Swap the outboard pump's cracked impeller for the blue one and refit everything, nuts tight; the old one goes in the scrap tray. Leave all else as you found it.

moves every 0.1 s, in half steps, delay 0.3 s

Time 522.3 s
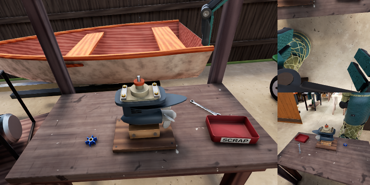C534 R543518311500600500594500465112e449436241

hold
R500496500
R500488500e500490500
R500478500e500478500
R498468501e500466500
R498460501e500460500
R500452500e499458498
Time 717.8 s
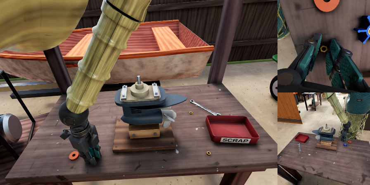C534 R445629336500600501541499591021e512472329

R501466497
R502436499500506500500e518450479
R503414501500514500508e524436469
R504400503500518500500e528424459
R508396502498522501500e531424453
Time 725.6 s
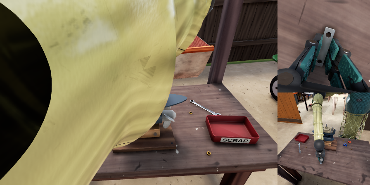C534 R496629424500600500599500515021e519501329

hold
R500484500
R500464500
R500432500e518452488
R497412495500502500500e522438486
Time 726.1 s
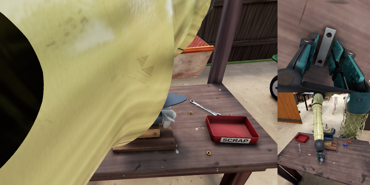C534 R496629424500600500599500515030e519501329

R499396494e520422482
R499392489500504500500e517418481
R496390484e520420478
R492392477498504501500e521422472
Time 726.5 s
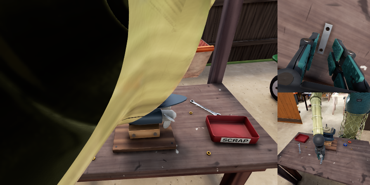C534 R496613423500600501599500514030e522491327

R491394471498504501500e521422468
R489398463497504499500e519422464
R487402452497506499500e521420459
R484408443e522420453
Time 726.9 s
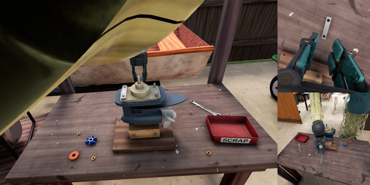C534 R495590419500600501599500511030e527473322

R480418431500504500500e524422448
R479430420498504501500e523426443
R475444411498504501500e523434443
R473458403498506501500e523438442
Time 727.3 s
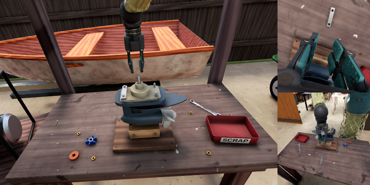C534 R492569408500600501600499508030e531455313

R470474397e518446446
R471486395497504499500e516454450
R472502396497504499500e513462458
R474514407e509472467
